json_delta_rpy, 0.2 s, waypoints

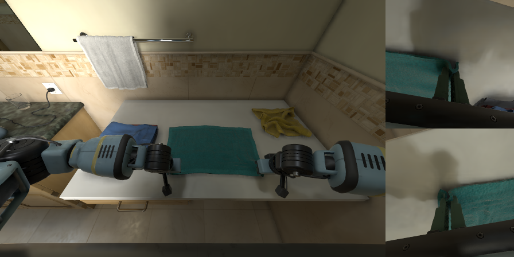R 443 -291 810, 31 0 -95, 0 100 0, 6. L 449 99 808, 32 0 -95, 0 100 0, 6. Base. Head 0 46. Camera 188 0 1329, 70 0 -72, 0 -100 0

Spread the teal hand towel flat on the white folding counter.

{"right": {"position": {"x": 0.1, "y": 0.0, "z": 0.5}, "rotation": {"roll": 0.0, "pitch": -0.5, "yaw": 0.0}, "grip": 0.06}, "left": {"position": {"x": 0.1, "y": 0.1, "z": -0.3}, "rotation": {"roll": 0.0, "pitch": -0.5, "yaw": 0.0}, "grip": 0.07}}
